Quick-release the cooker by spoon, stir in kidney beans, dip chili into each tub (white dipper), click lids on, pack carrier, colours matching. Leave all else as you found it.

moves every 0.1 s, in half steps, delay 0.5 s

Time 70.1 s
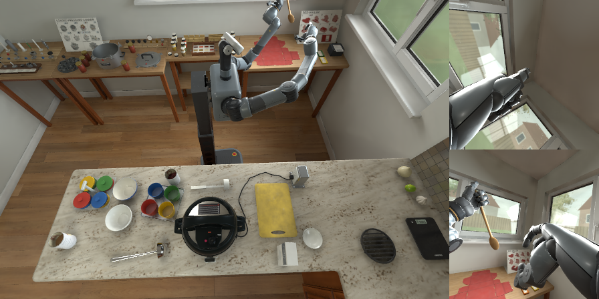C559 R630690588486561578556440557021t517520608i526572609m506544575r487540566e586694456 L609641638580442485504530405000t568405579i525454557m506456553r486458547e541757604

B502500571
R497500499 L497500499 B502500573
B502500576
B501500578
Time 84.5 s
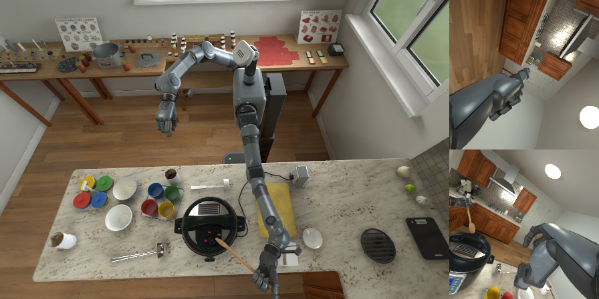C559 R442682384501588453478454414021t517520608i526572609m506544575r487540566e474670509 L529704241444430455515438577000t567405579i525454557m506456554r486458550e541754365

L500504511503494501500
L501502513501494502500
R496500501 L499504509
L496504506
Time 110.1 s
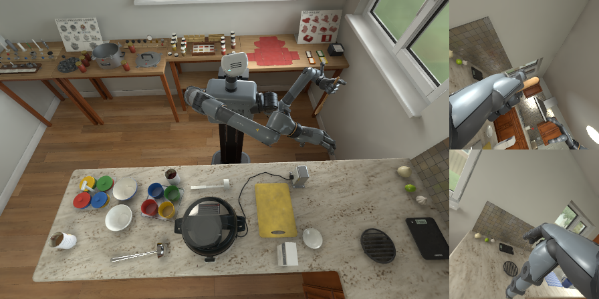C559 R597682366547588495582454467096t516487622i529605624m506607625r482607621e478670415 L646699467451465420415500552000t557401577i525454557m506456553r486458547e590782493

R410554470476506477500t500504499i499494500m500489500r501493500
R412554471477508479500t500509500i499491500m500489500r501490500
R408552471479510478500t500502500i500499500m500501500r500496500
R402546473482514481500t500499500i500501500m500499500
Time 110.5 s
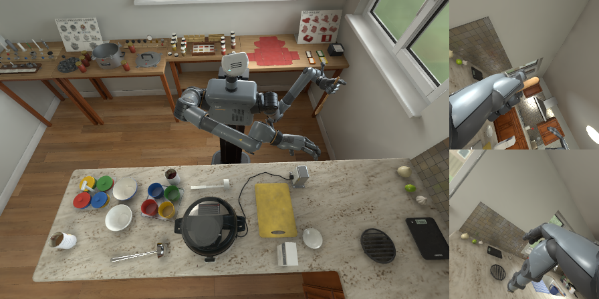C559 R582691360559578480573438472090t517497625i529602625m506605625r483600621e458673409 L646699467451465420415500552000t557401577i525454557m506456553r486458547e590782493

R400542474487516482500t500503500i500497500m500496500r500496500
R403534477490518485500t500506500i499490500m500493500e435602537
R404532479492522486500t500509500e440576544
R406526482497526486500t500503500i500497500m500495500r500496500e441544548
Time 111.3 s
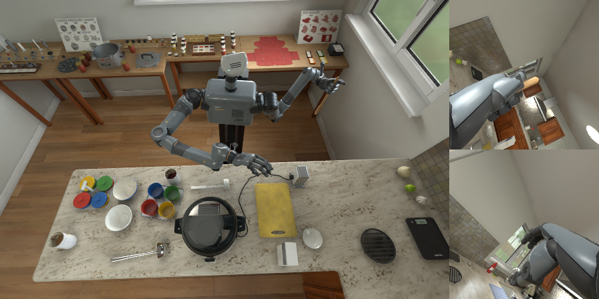C559 R540709348570548447547413483066t517505624i527587625m506589625r484588621e417722407 L645699467451465420415500552000t557401577i525454557m506456553r486458547e590782493

R408508488514532497500i500499500e458462548
R411506486515528499500e461456549
R413504486515524501500t500502500i500499500e465454550
R415502485519522504500t500500499i500500499e473452549
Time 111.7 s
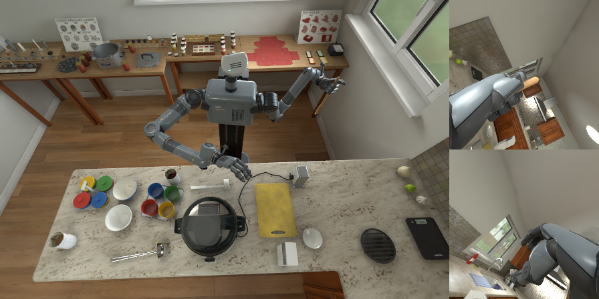C559 R519713344560543433534410473061t517508624i527585625m506586624r484584621e404727418 L646699467451465420415500552000t557401577i525454557m506456553r486458547e590782493

R420500486521518505500t500502500m500499500e474446550
R423504484524514508500t500499500e482446548
R427500483526510512500e487442545
R430500484527506515500e495438543
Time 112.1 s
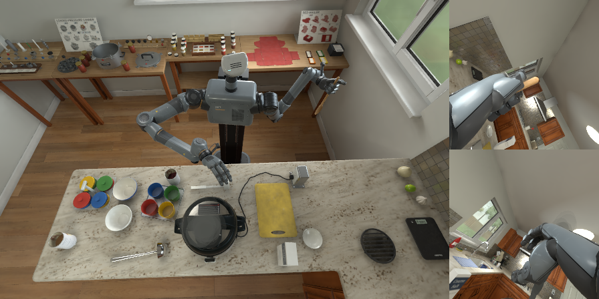C559 R499715342545549425525413458058t517510624i527584625m506584625r484584621e394719429 L646699467451465420415500552000t557401577i525454557m506456553r486458547e590782493

R432498483529502515500
R438496483529500515500
R442498483530500517500m500501500
R444498483530498517500
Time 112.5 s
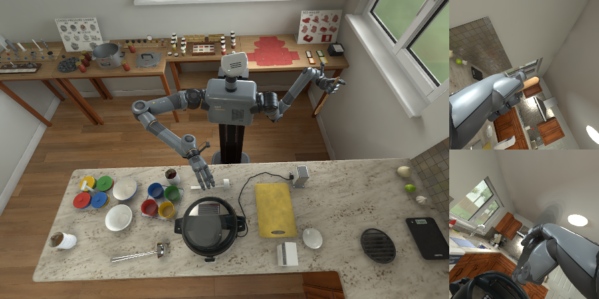C559 R481716338534563430522422441056t517511624i527584624m506584625r484584621e389708440 L646699467451465420415500552000t557401577i525454557m506456553r486458547e590782493

R444498483529498515500
R444498483530500517500
R442500481532498518500
R440500482535496519500
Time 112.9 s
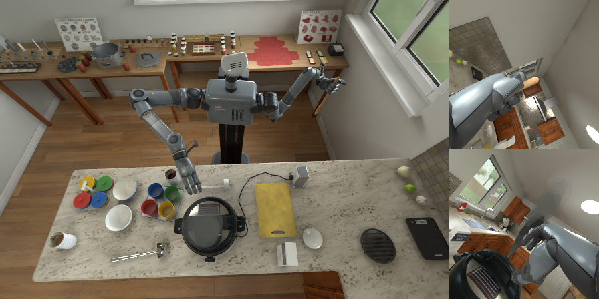C559 R467717335525579444529439426057t517510624i527584624m506583625r484584621e389696448 L646699467451465420415500552000t557401577i525454557m506456553r486458547e590782493

R440502482535496519500e527476464
R439504480535498519500e529480457
R437504481534498517500e532486449
R449502485531496514500
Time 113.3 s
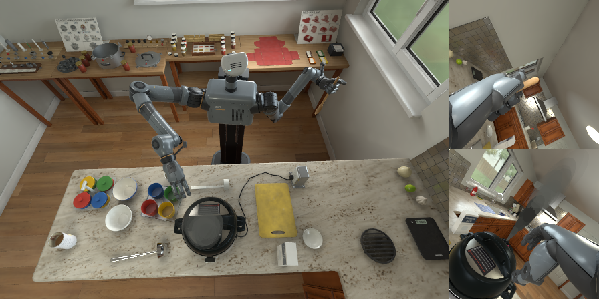C559 R454717333516592464536460416057t517510624i527584624m506584625r484584621e393684449 L646699467451465420415500552000t557401577i525454557m506456553r486458547e590782493

R474502493
R493500498
hold
R499498503
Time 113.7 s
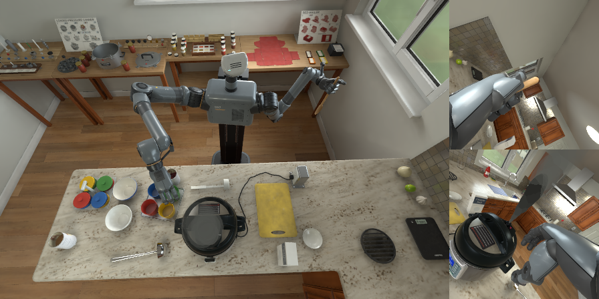C559 R441718330505599489542488410057t517510624i527584624m506584625r484584621e398679442 L646699467451465420415500552000t557401577i525454557m506456553r486458547e590782493

hold
hold
R499502496
hold
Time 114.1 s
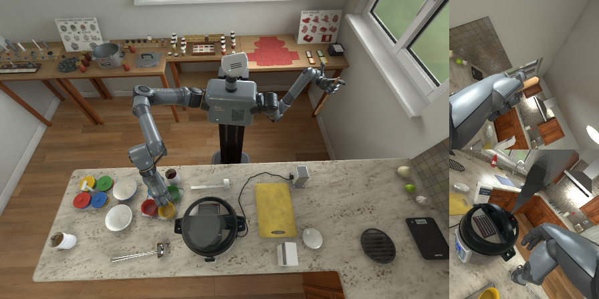C559 R435718328501600500544500410057t517510624i527584624m506584625r484584621e402679435 L646699467451465420415499552000t557401577i525454557m506456553r486458547e590782493

R498500501
hold
hold
hold
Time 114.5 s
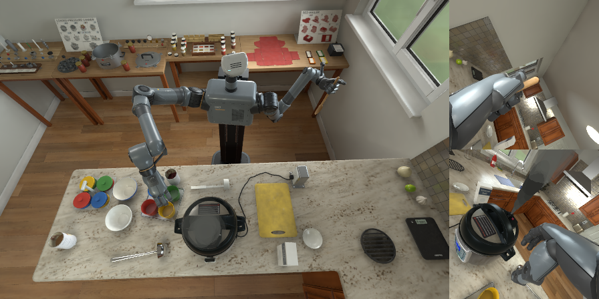C559 R435718329500600499544499410057t517510624i527584624m506584625r484584621e402679436 L646699467451465420415500552000t557401577i525454557m506456553r486458547e590782493

hold
hold
hold
hold
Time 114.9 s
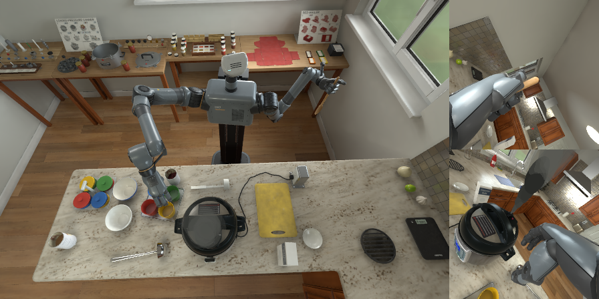C559 R435718328500600499544499410057t517510624i527584624m506584625r484584621e402679435 L646699467451465420415500552000t557401577i525454557m506456553r486458547e590782493

hold
hold
R500500500501500502500
hold
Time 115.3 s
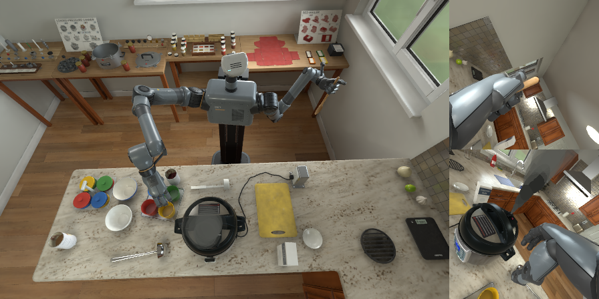C559 R435718328500600499544499410057t517510624i527584624m506584625r484584621e402679436 L646699467451465420415500552000t557401577i525454557m506456553r486458547e590782493

hold
hold
hold
hold
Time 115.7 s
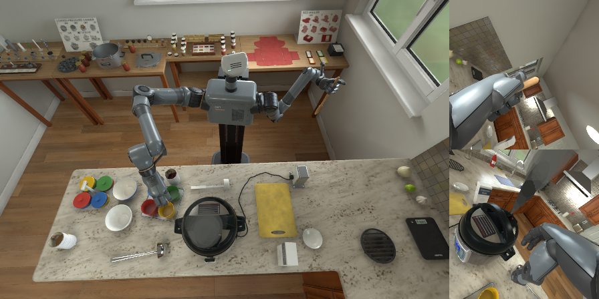C559 R435718328500600499544499410057t517510624i527584624m506584625r484584621e402679436 L646699467451465420415500552000t557401577i525454557m506456553r486458547e590782493

hold
hold
hold
hold
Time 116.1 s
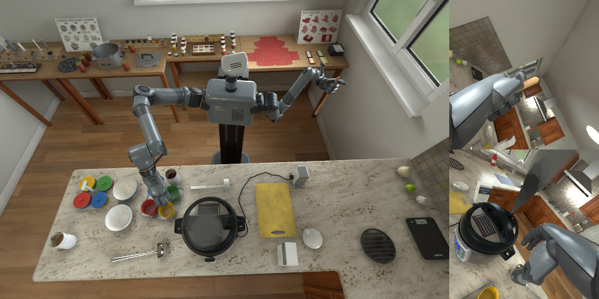C559 R435718328500600500544500410057t517510624i527584624m506584625r484584621e402679435 L646699467451465420415500552000t557401577i525454557m506456553r486458547e590782493

hold
hold
hold
hold
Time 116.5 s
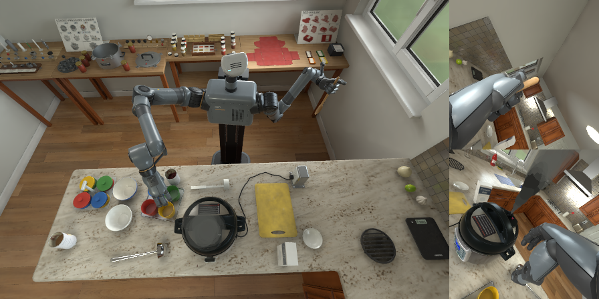C559 R435718328500600500544500410057t517510624i527584624m506584625r484584621e402678435 L646699467451465420415500552000t557401577i525454557m506456553r486458547e590782493

hold
hold
hold
hold
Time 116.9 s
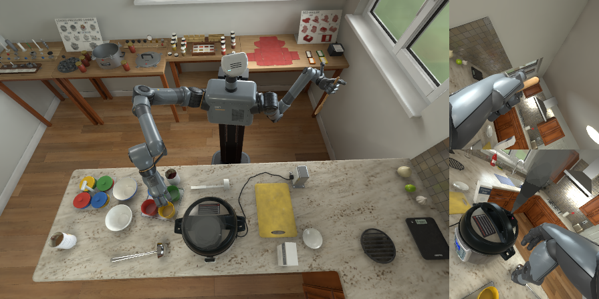C559 R435718328500600500544500410057t517510624i527584624m506584625r484584621e402679435 L646699467451465420415500552000t557401577i525454557m506456553r486458547e590782493

hold
hold
hold
hold
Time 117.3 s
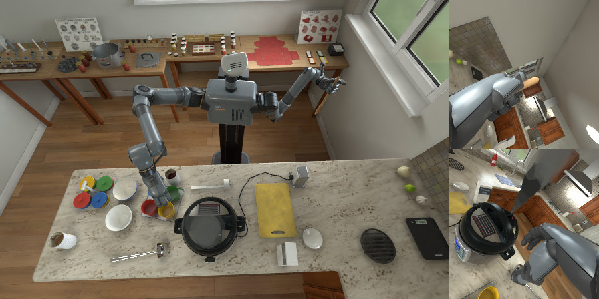C559 R435718328500600500544500410057t517510624i527584624m506584625r484584621e402679435 L646699467451465420415500552000t557401577i525454557m506456553r486458547e590782493

hold
hold
hold
hold
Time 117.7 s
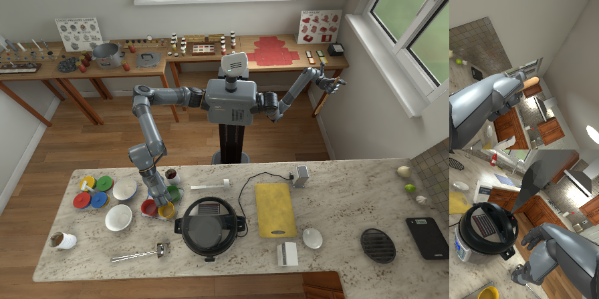C559 R435718328500600500544500410057t517510624i527584624m506584625r484584621e402679435 L646699467451465420415500552000t557401577i525454557m506456553r486458547e590782493

hold
hold
hold
hold
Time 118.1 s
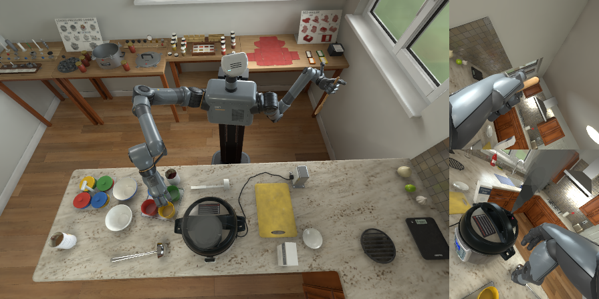C559 R435718328500600500544500410057t517510624i527584624m506584625r484584621e402679435 L646699467451465420415500552000t557401577i525454557m506456553r486458547e590782493

hold
hold
hold
hold
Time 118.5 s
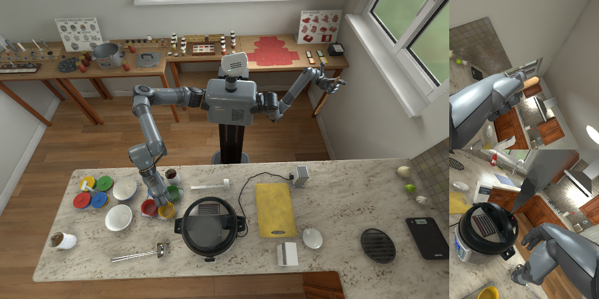C559 R435718328500600500544500410057t517510624i527584624m506584625r484584621e402679435 L646699467451465420415500552000t557401577i525454557m506456553r486458547e590782493

hold
hold
hold
hold
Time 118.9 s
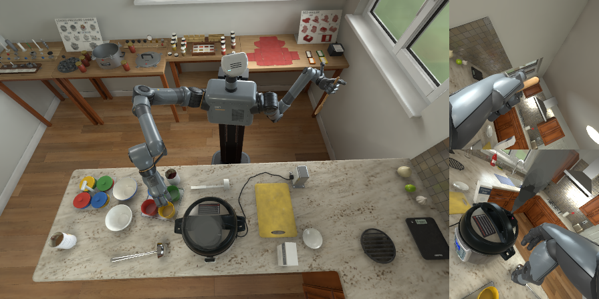C559 R435718328500600500544500410057t517510624i527584624m506584625r484584621e402679435 L646699467451465420415500552000t557401577i525454557m506456553r486458547e590782493

hold
hold
hold
hold
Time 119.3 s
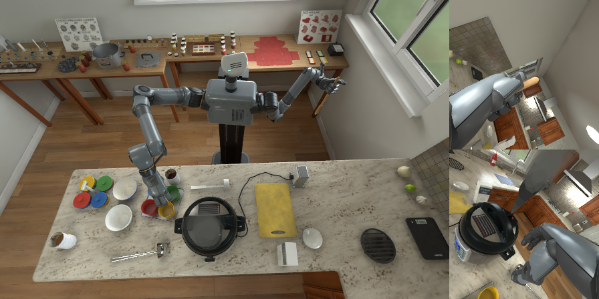C559 R435718328500600500544500410057t517510624i527584624m506584625r484584621e402679435 L646699467451465420415500552000t557401577i525454557m506456553r486458547e590782493

hold
hold
hold
hold
